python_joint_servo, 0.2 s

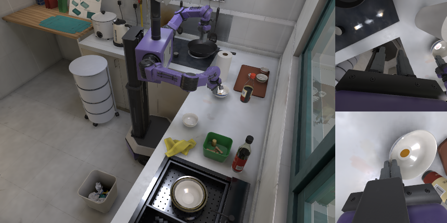R joints 99 26 68 102 68 64 101, 496 -4 845, 19 23 -96, 61 73 30, 6. L joints 152 85 60 132 -10 -141 -30, 330 312 1080, 0 0 -100, 71 -70 1, 30. Torso joints 710. Base. Camera 461 -1331 1899, -17 69 -70, 97 25 2
right.servo_j([1.721, 0.447, 1.180, 1.779, 1.188, 1.120, 1.756])
right.gripper.move(0.006)
left.servo_j([2.650, 1.480, 1.043, 2.296, -0.175, -2.458, -0.532])
left.gripper.move(0.030)
torso.move(0.710)
base.move(0.000, 0.000, 0.000)

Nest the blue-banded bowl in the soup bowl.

right.servo_j([1.721, 0.448, 1.180, 1.781, 1.186, 1.119, 1.757])
right.gripper.move(0.000)
left.servo_j([2.650, 1.480, 1.043, 2.297, -0.173, -2.459, -0.530])
